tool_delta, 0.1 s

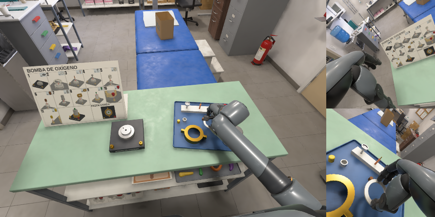R 232 609 431, 0 100 1, 5 -1 100, 46, tips 16 15 124, 26 77 124, 6 80 125, -13 41 60. L -460 223 171, 0 100 -1, 43 -1 -90, 96, tips 17 13 122, 29 -106 123, 6 -107 125, -18 -107 121. Base. Head -8 50. Camera 679, 0 77 64, 100 0 0

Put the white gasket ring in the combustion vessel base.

R549492491500500488485t502517497i500494499m500491498r500501499 L500499500 B500500500 E500500
